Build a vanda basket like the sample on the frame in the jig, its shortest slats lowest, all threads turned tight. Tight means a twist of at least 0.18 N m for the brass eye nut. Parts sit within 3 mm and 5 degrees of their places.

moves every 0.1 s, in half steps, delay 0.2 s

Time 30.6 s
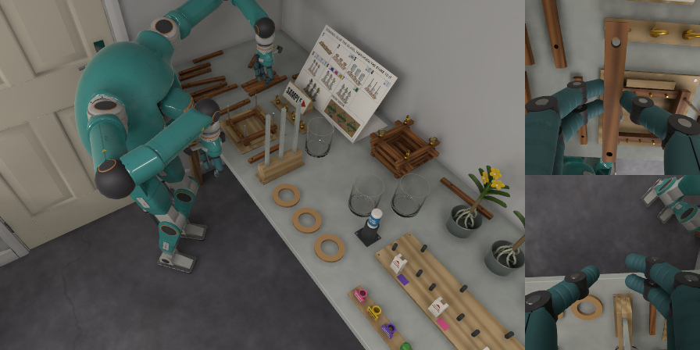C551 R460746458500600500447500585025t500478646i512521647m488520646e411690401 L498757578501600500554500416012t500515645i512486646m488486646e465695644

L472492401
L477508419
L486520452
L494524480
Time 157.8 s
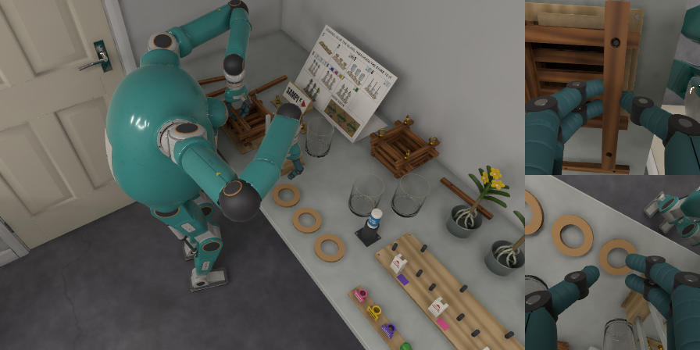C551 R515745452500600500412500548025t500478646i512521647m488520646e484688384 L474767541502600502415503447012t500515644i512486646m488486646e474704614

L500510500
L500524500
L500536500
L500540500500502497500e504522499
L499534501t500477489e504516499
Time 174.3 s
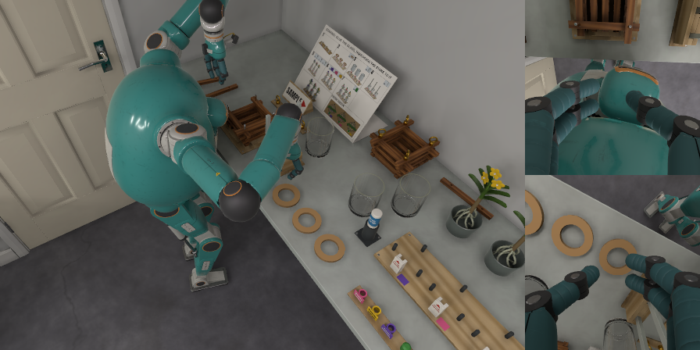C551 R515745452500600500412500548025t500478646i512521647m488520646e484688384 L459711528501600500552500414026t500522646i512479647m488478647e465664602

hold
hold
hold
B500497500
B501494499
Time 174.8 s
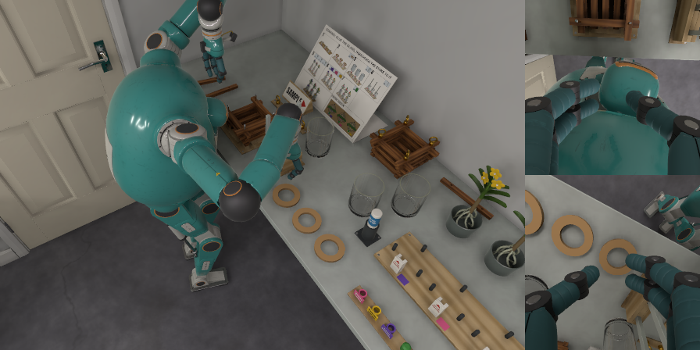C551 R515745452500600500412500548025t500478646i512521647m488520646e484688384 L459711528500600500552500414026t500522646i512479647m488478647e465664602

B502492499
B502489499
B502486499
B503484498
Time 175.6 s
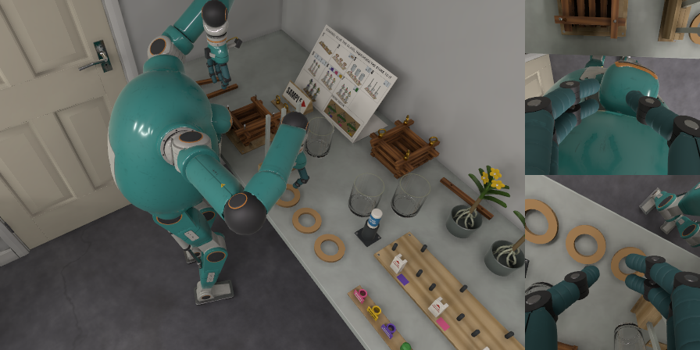C551 R519745442500600500413501549025t500478646i512521647m488520646e488688373 L464711518500600500551500414026t500522646i512479647m488478647e471664591

B505472497
L499500499 B505470497
B506468497
B506467496
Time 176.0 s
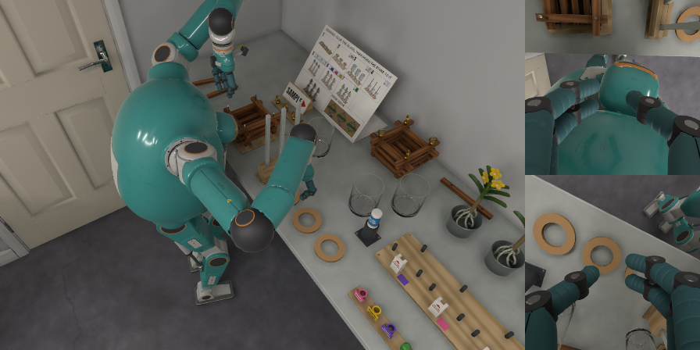C551 R524745430500600500413501550025t500478646i512521647m488520646e492688362 L470711506500600500550500414026t500522646i512479647m488478647e477664580

B506466496
B506464496
B506463496
B506462496
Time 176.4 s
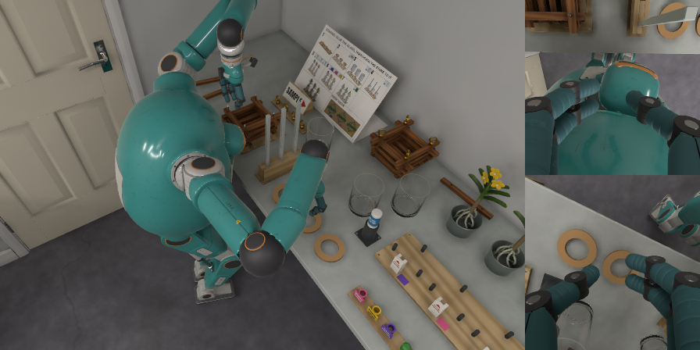C551 R530745415500600500414501551025t500478646i512521647m488520646e498688347 L476711492500600500549500413026t500522646i512479647m488478647e485664565

B507461496
B507460496
B507460496
B507460496
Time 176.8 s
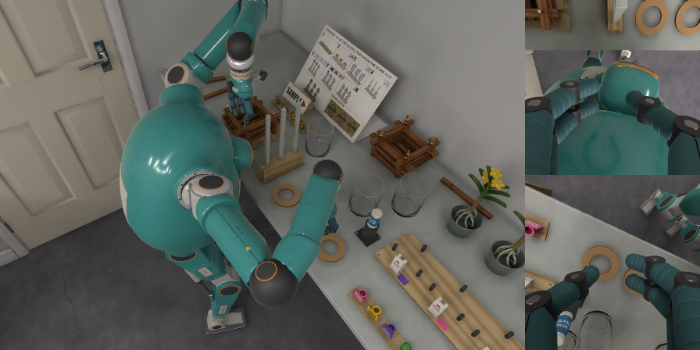C551 R538745396500600500414500552025t500478646i512521647m488520646e503688331 L485711474500600500548500412026t500522646i512479647m488478647e493664549

B507461496
B507461496
B506461496
B506461496
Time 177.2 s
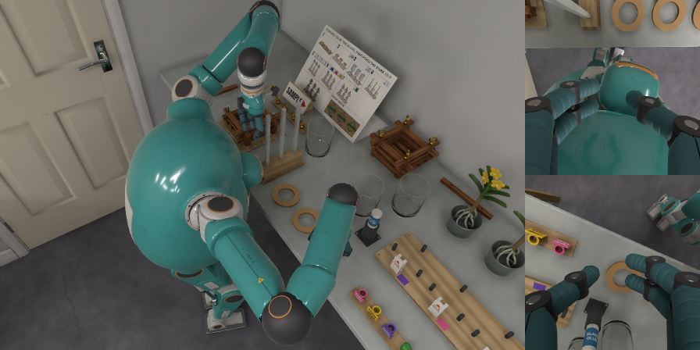C551 R543745381500600500415500553025t500478646i512521647m488520646e509688314 L491711459500600500547500412026t500522646i512479647m488478647e501664532

B507462496
B507463496
B506465496
B505466496
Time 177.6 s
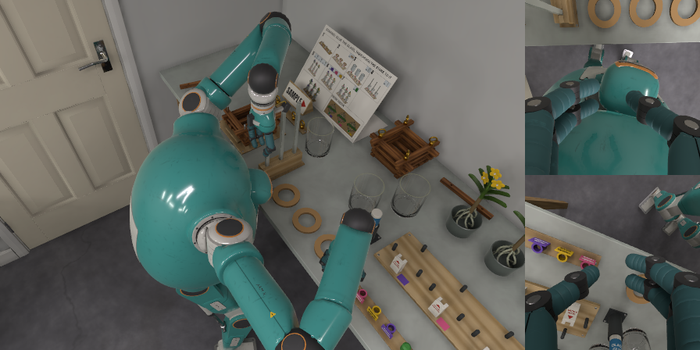C551 R549745364500600500416500554025t500478646i512521647m488520646e514688298 L498711443500600500546500411026t500522646i512479647m488478647e509664516

B505468496
B506469497
B505471497
B505473497
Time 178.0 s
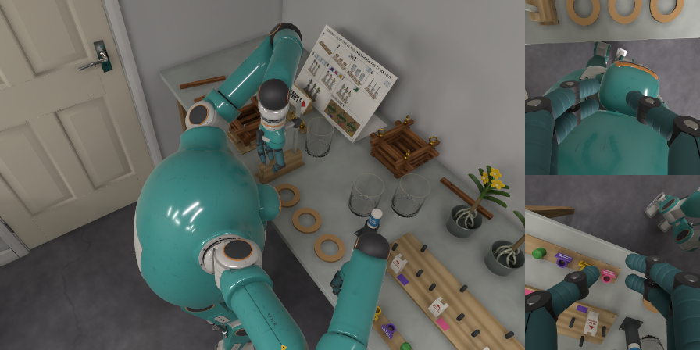C551 R554745350500600500416500555025t500478646i512521647m488520646e518688284 L504711429500600500545500411026t500522646i512479647m488478647e515664502

B504475497
B504477498
B503480498
B503483498
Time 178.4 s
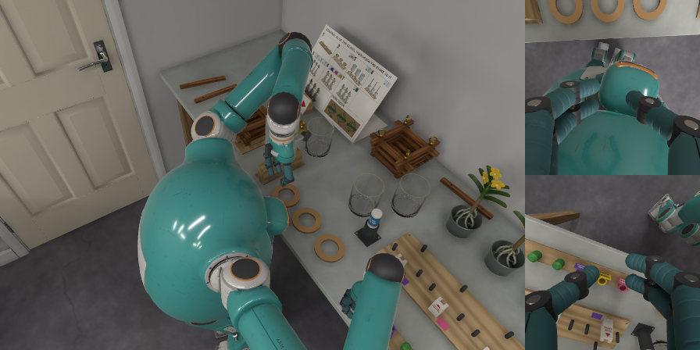C551 R558745338500600500417500555025t500478646i512521647m488520646e521688273 L508711418500600500544500410026t500522646i512479647m488478647e520664491

B503485499
B503487499
B502490499
B501493499
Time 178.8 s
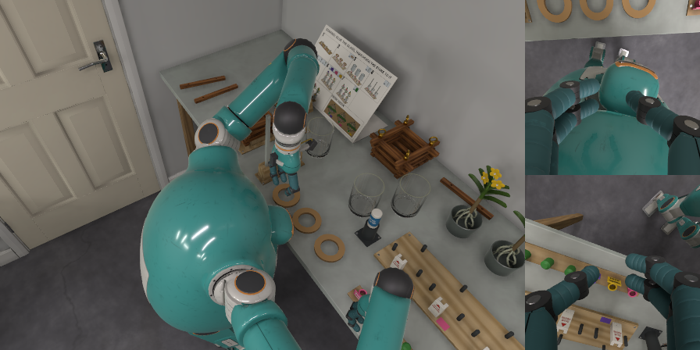C551 R560745332500600500417500556025t500478646i512521647m488520646e523688266 L511711412500600500544500410026t500522646i512479647m488478647e523664485

B500496500
B500498499
B501499494
B503499484
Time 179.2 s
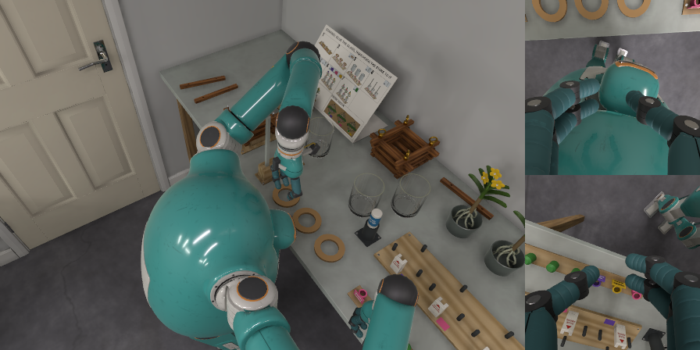C551 R561745329500600500417500556025t500478646i512521647m488520646e524688264 L512711410500600500544500410026t500522646i512479647m488478647e524664483

B506499473
B508498463
B509497453
B511496445
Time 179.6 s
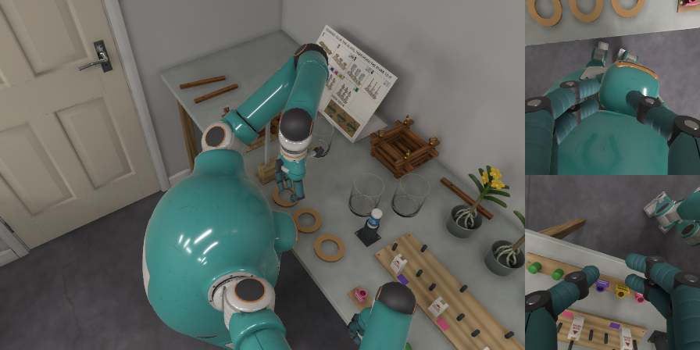C551 R558745323500600500421501562025t500478646i512521647m488520646e516688260 L515711407500600500537500407026t500522646i512479647m488478647e533664478

B512495438
B513495431
B514495426
B515495424
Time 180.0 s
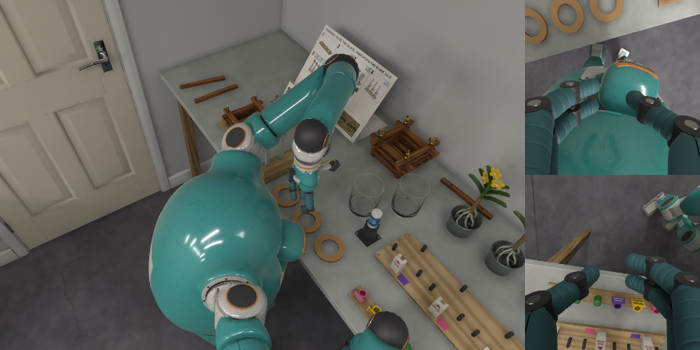C551 R548745304500600500436500577025t500478646i512521647m488520646e497688253 L524711395500600500516500401026t500522646i512479647m488478647e554664464

B516494422
B516494421
B515494421
B514494424
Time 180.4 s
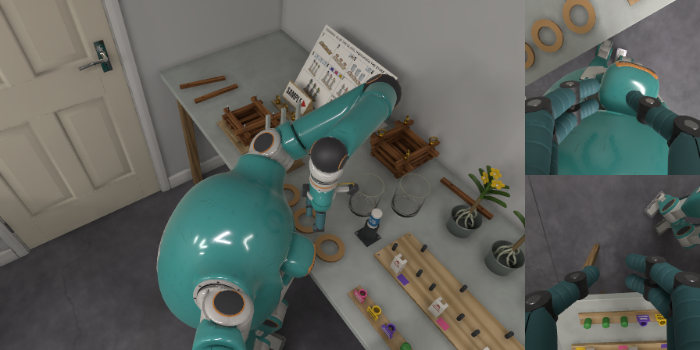C551 R535745289500600500454501589025t500478646i512521647m488520646e471688249 L530711383500600500495500400026t500522646i512479647m488478647e576664441

B514495428
B513496434
B511496441
B510496449
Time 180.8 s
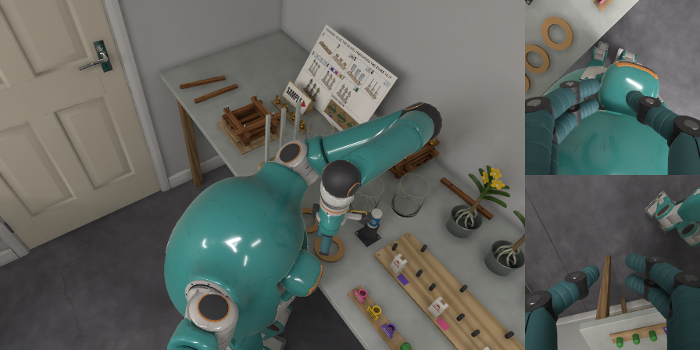C551 R517745276500600500474500597025t500478646i512521647m488520646e447688251 L533711369500600500474500404026t500522646i512479647m488478647e591664415

B508497457
B506498467
B505499477
B503499488
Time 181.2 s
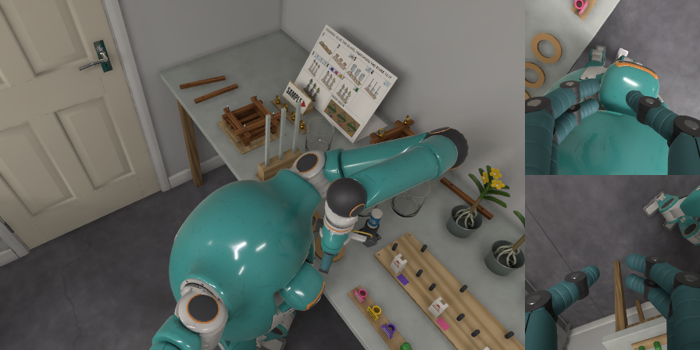C551 R506745270500600500487500599025t500478646i512521647m488520646e432688255 L534711360500600500461500408026t500522646i512479647m488478647e597664398

hold
hold
hold
hold
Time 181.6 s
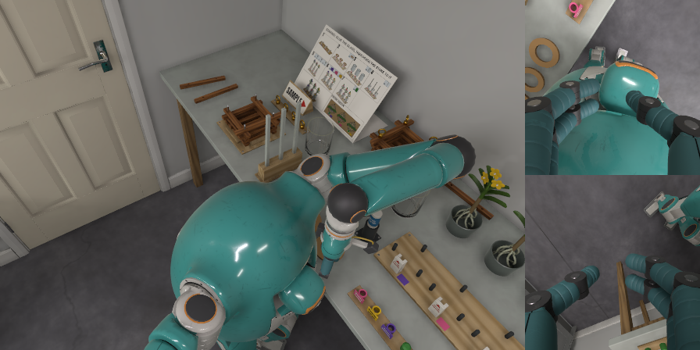C551 R504745269500600500489500599025t500478646i512521647m488520646e430688255 L534711358500600500459500409026t500522646i512479647m488478647e598664396

hold
hold
hold
hold
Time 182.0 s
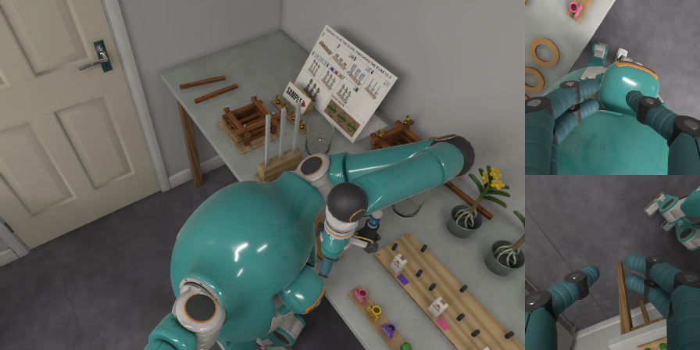C551 R504745269500600500489500599025t500478646i512521647m488520646e430688255 L534711358500600500459500409026t500522646i512479647m488478647e598664396

L503502503500496500500
L507502507500490500500
L514504514500480500500
L522508520500472500500
L531510529500462500500
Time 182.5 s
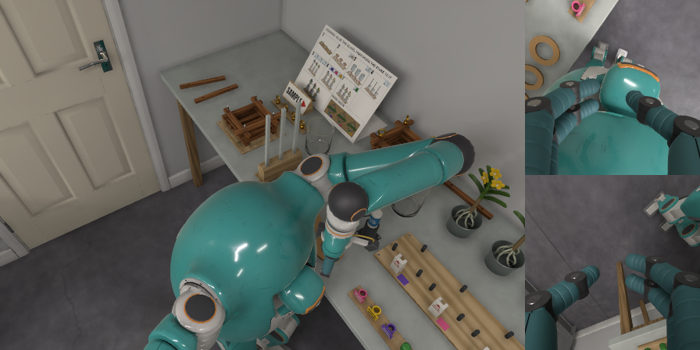C551 R504745269500600500489500599025t500478646i512521647m488520646e430688255 L535711360500600500467500406026t500522646i512479647m488478647e599664399

L538512536500452500500
L545514543500442500500
L551516546500434500500
L553518548503430500500
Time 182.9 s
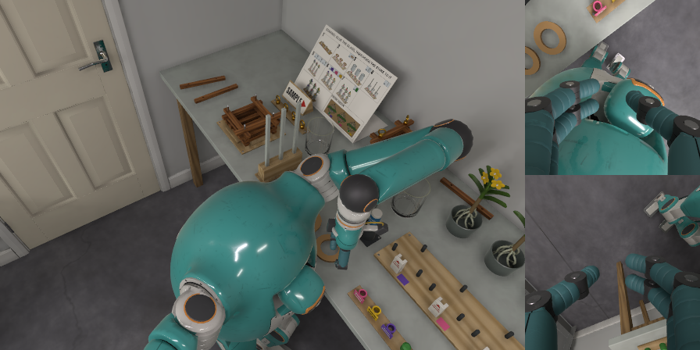C551 R504745269500600500489500599025t500478646i512521647m488520646e430688255 L543714367500600499501499400026t500522646i512479647m488478647e602665413

L555518550503430500500
L555518550500430500500e491520605
L555518550500430500500e485522605
L553518551501430499500
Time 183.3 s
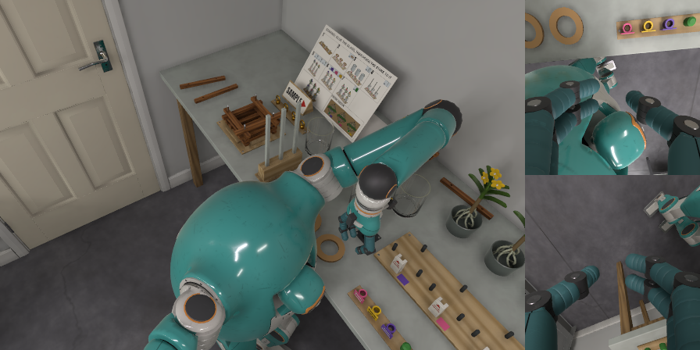C551 R504745269500600500489500599025t500478646i512521647m488520646e430688255 L555718378500600499552500415026t500522646i512479647m488478647e603669435

L555518550501428499500
L556518551501430499500
L558520553501430499500
L560522558501430499500
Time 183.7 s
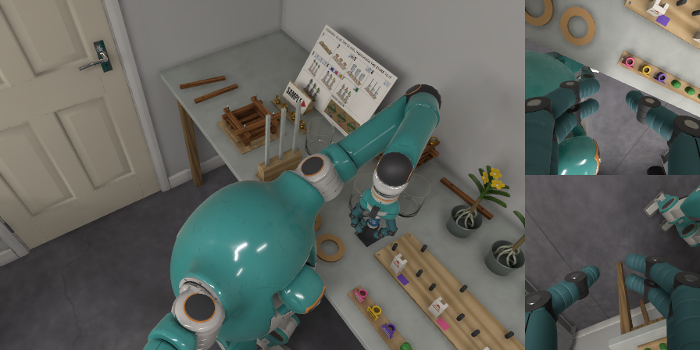C551 R504745269500600500489500599025t500478646i512521647m488520646e430688255 L567722389500600499588500453026t500522646i512479647m488478647e598676456

L566522561500430500500
L573524568500430500500
L579526574501430499500
L580528578501436499500e434534562
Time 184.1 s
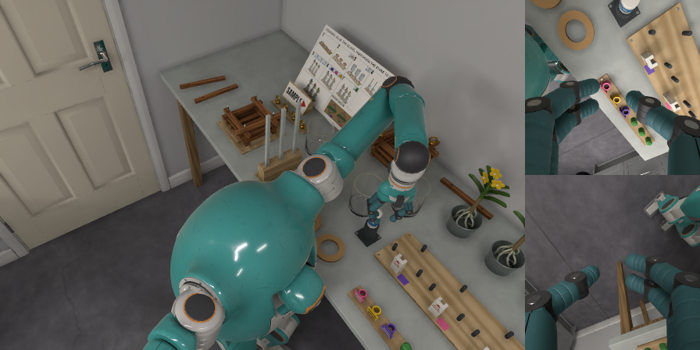C551 R504745269500600500489500599025t500478646i512521647m488520646e430688255 L581727402499600499600501505026t500522646i512479647m488478647e586684475

L583528581501444499500
L584528580501454499500
L584530580503462497500
L584530580503470497500
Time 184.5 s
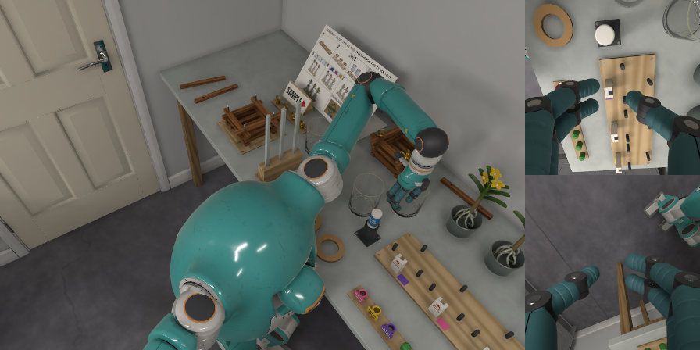C551 R504745269500600500489500599025t500478646i512521647m488520646e430688255 L599733419499600499589501546026t500522646i512479647m488478647e572690487

L584528583501478499500e477506511
L584528580501488499500e490510507
L584530580500496497500
L584528580500500497500
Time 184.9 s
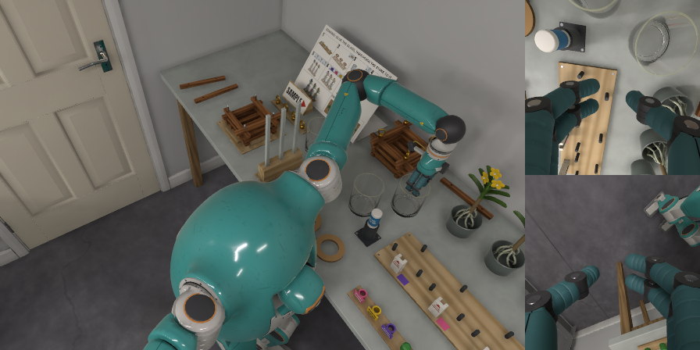C551 R504745269500600500489500599025t500478646i512521647m488520646e430688255 L617740436499600500579501562026t500522646i512479647m488478647e567691490

L584528580
L584530577501502499500
L583532576
L576532568e538504482
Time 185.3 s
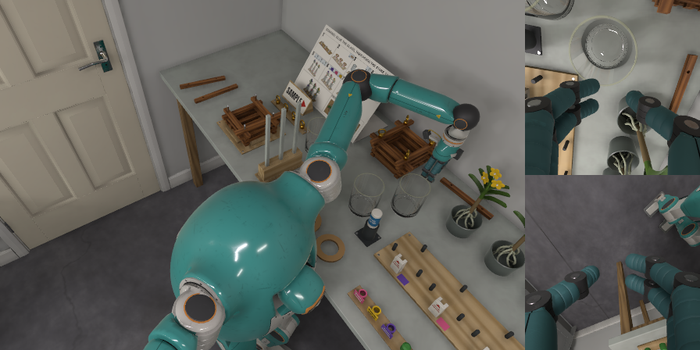C551 R504745269500600500489500599025t500478646i512521647m488520646e430688255 L635746454499600499578501563026t500522646i512479647m488478647e570690488

L563530556
L545526534
L524522516
L510512504
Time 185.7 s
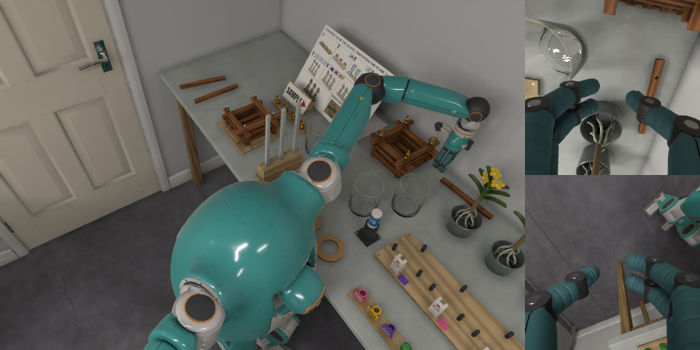C551 R504745269500600500489500599025t500478646i512521647m488520646e430688255 L648753466499600499578501563026t500522646i512479647m488478647e577690484

hold
L501500499501500499500
hold
hold
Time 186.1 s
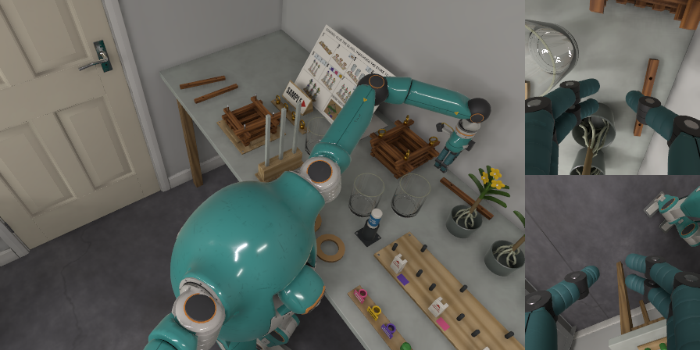C551 R504745269500600500489500599025t500478646i512521647m488520646e430688255 L650754467500600500578500562026t500522646i512479647m488478647e577690484

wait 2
L506508497
L514520494499502499500
L527536490
L538548488499502496500
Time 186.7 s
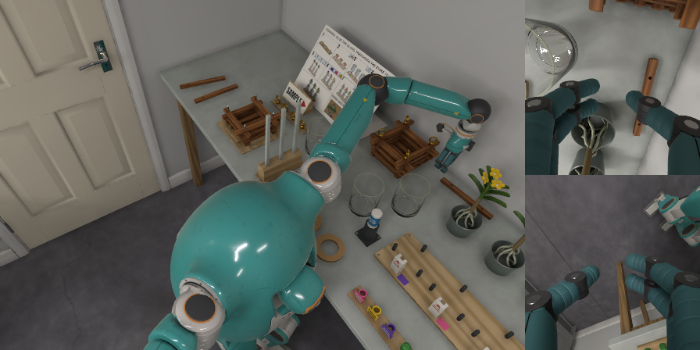C551 R504745269500600500489500599025t500478646i512521647m488520646e430688255 L650755467500600500578500562026t500522646i512479647m488478647e579690483

L543558486499502496500
L544558488499504496500
L544558488499504496500
L543558486497502494500
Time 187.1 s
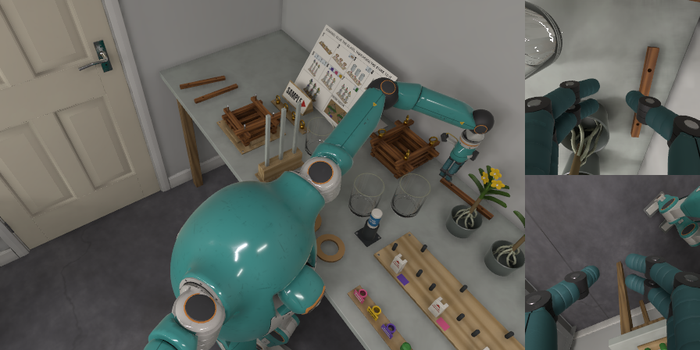C551 R504745269500600500489500599025t500478646i512521647m488520646e430688255 L659766464502600499579499561026t500522646i512479647m488478647e587691477

L543558486499502496500
L540554486499502496500
L531540489499502496500
L520524494
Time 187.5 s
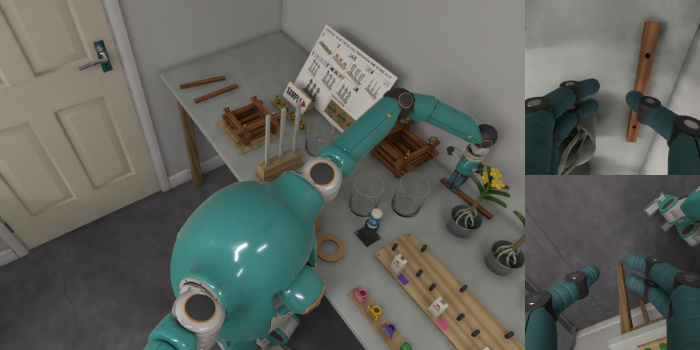C551 R504745269500600500489500599025t500478646i512521647m488520646e430688255 L668779461504600497581498559026t500522646i512479647m488478647e597695468

L509512497
hold
hold
hold
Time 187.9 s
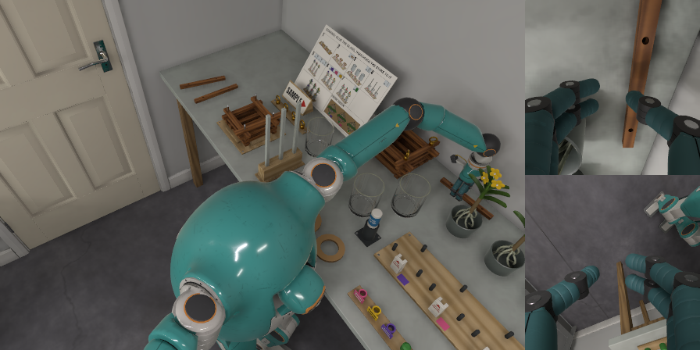C551 R504745269500600500489500599025t500478646i512521647m488520646e430688255 L672784459506600496581497559026t500522646i512479647m488478647e599697466

Lt500510500
Lt500522501
Lt500523501
Lt500521500
Lt500512499
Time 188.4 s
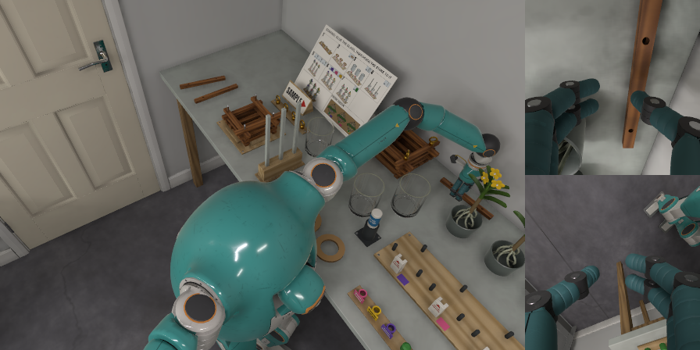C551 R504745269500600500489500599025t500478646i512521647m488520646e430688255 L672784459506600496581497559040t500536647i512479647m488478647e599697466

hold
Lt500502499
hold
hold
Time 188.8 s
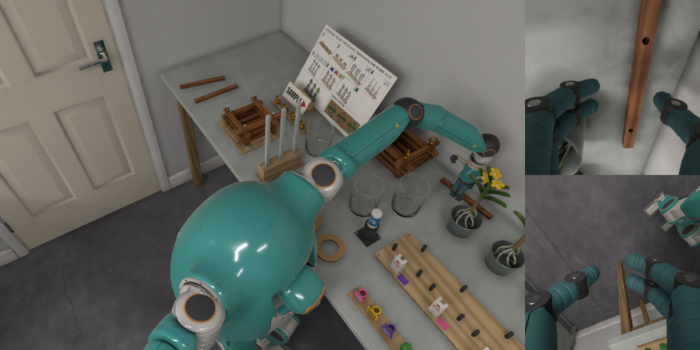C551 R504745269500600500489500599025t500478646i512521647m488520646e430688255 L672784459506600496581497559056t500552646i512479647m488478647e599697466

L501510501
L500522503
L500530500
L500534500
L500528500
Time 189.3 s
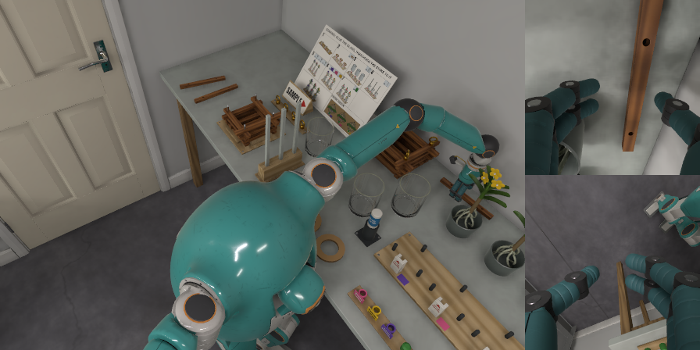C551 R504745269500600500489500599025t500478646i512521647m488520646e430688255 L672787460506600496581497559056t500552646i512479647m488478647e600699465

L500518500
hold
L500502500
hold
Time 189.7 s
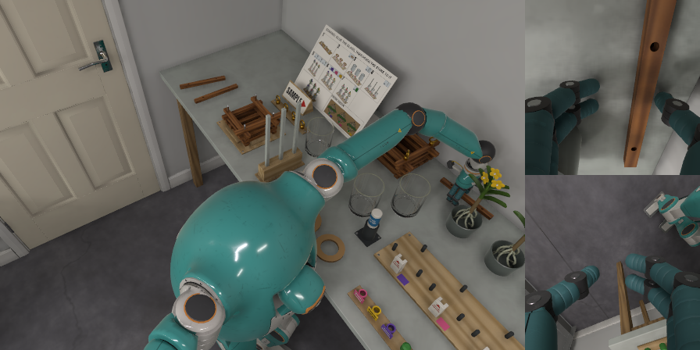C551 R504745269500600500489500599025t500478646i512521647m488520646e430688255 L672792460506600496581497559056t500552646i512479647m488478647e602701464

hold
Lt500479500i500505500m500505500
Lt500478501
Lt500479501i500504500
Lt500481499
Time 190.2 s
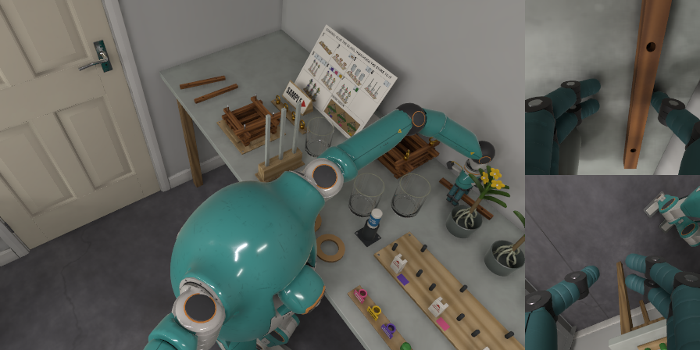C551 R504745269500600500489500599025t500478646i512521647m488520646e430688255 L672792460506600496581497559038t500537646i512482647m488482647e602701464

Lt500485499
Lt500490499
hold
Lt500496499
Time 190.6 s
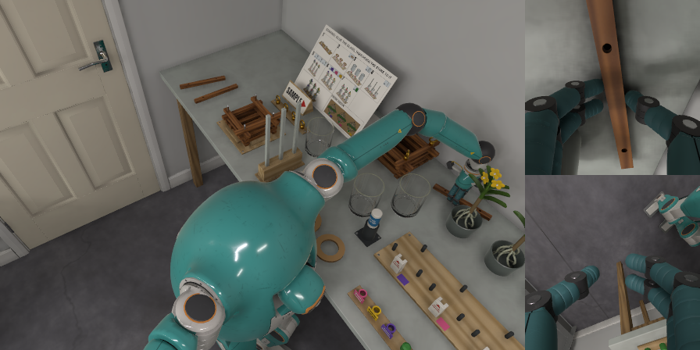C551 R504745269500600500489500599025t500478646i512521647m488520646e430688255 L672792460506600496581497559019t500519646i512483647m488483647e602701464

Lt500496499i500502499
Lt500495498i500502498
Li500504498
hold
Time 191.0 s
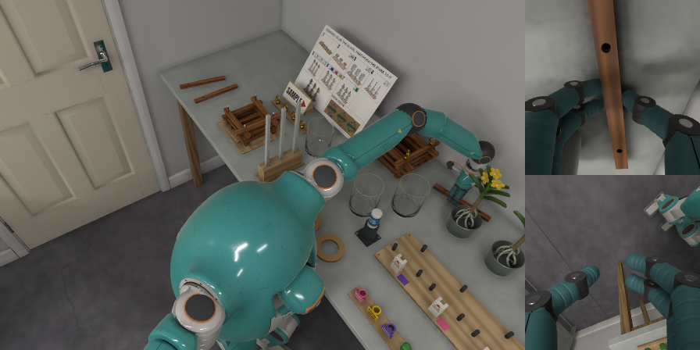C551 R504745269500600500489500599025t500478646i512521647m488520646e430688255 L672792460506600496581497559017t500517645i512483647m488483647e602701464

Lt500501500i500500501m500502499
L500504500t500491497i500507498m500510497
L500508500t500481491i500515494m500517493e506498492
Lt500474486i500520491m500521491
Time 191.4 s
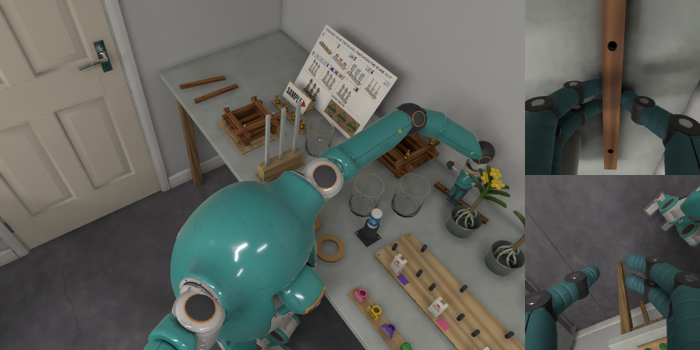C551 R504745269500600500489500599025t500478646i512521647m488520646e430688255 L672792460506600496581497559015t500516645i512483646m488485647e602701464

Lm500519491
Lt500475487
hold
hold
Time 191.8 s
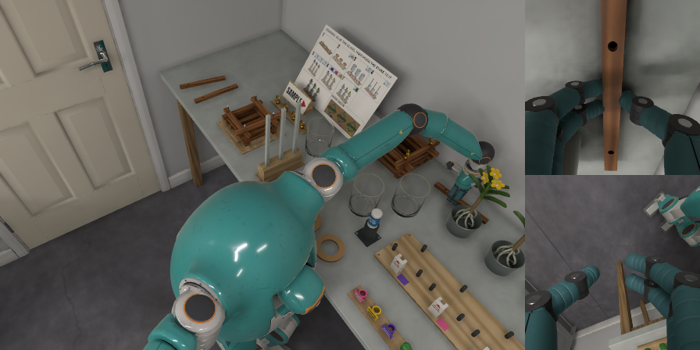C551 R504745269500600500489500599025t500478646i512521647m488520646e430688255 L672793460506600496581497559012t500514644i512485645m488486646e602700463

hold
Le497510508
hold
L499504501e497514511
Le494516514
L499506501
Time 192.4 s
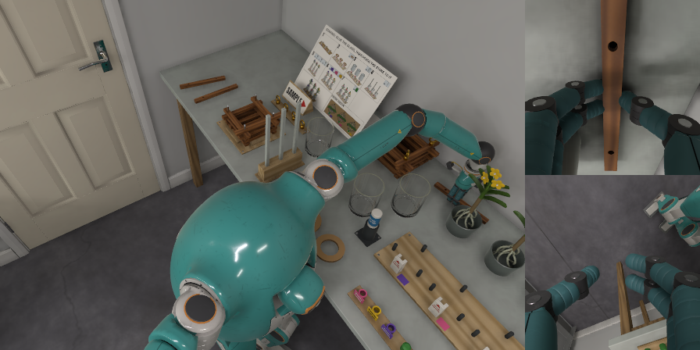C551 R504745269500600500489500599025t500478646i512521647m488520646e430688255 L672792460506600496581497559012t500514644i512485645m488486646e601702464

Le496514510
L497506500499500501500
Le496516510
hold
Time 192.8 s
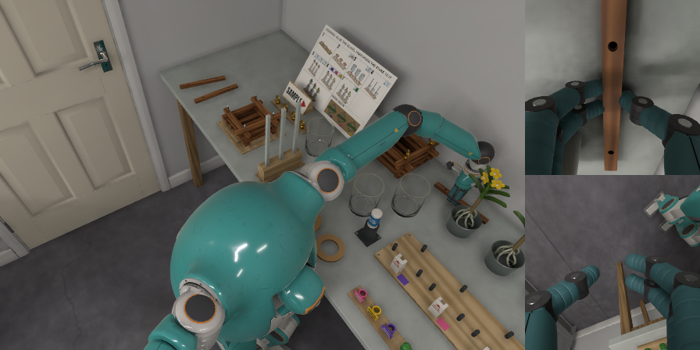C551 R504746269500600500489500599025t500478646i512521647m488520646e430688255 L672792460506600496581497559012t500514644i512485645m488486646e600704467

Le493514510
hold
L499508501e494516508
Le494518508
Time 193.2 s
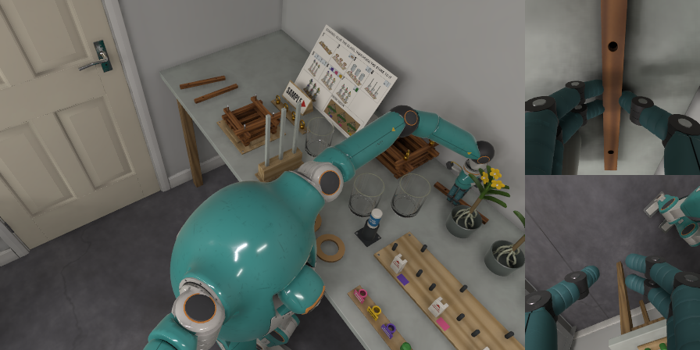C551 R504746269500600500489500599025t500478646i512521647m488520646e430688255 L672792460506600496581498559012t500514644i512485645m488486646e599707468

L499502501
L499494501
L499482501
L500470500
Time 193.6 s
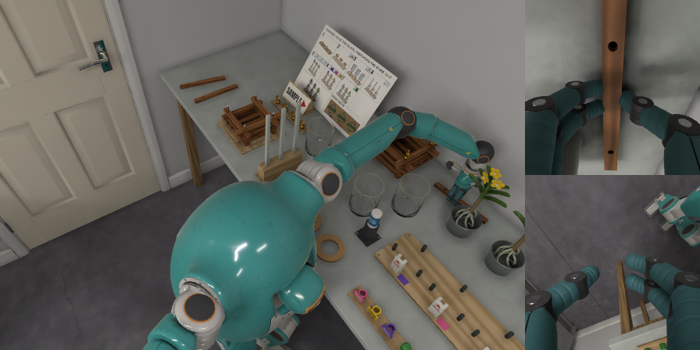C551 R504745269500600500489500599025t500478646i512521647m488520646e430688255 L672791460506600496581498559012t500514644i512485645m488486646e599709470

L496468504500498500500
L491474508
L484466518503498500500
L474450528504496501500
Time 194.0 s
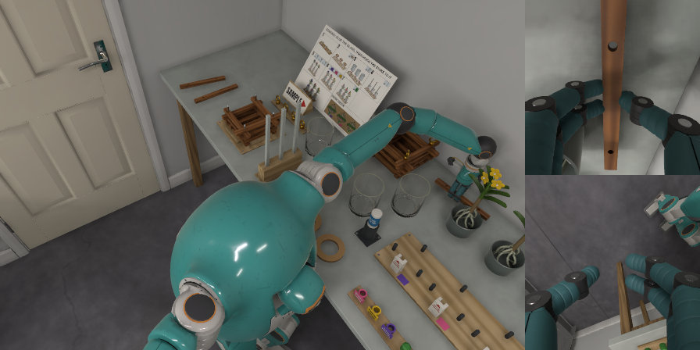C551 R504745269500600500489500599025t500478646i512521647m488520646e430688255 L671786461506600496580498560012t500514644i512485645m488486646e597705471

L469438534504496501500
L464438532504496501500
L463438531504498504500
L464436529506500506500
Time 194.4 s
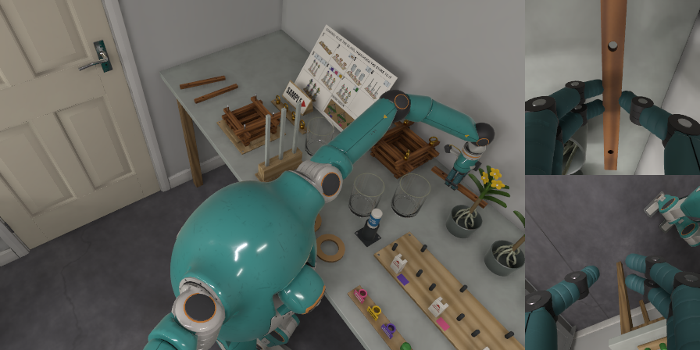C551 R504745269500600500489500599025t500478646i512521647m488520646e430688255 L664774467505600500579496562012t500514644i512485645m488486646e590694475

L462438524504504507500
L456440518504508507500
L449444508504510507500
L442450495503514506500
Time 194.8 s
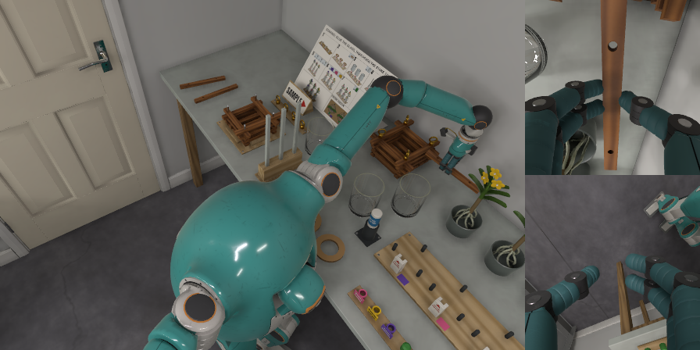C551 R504745269500600500489500599025t500478646i512521647m488520646e430688255 L656760473501600503581497559012t500514644i512485645m488486646e583684477

L438458483500516503500
L435466471499516501500
L435472466497516500500
L435476463497518500500
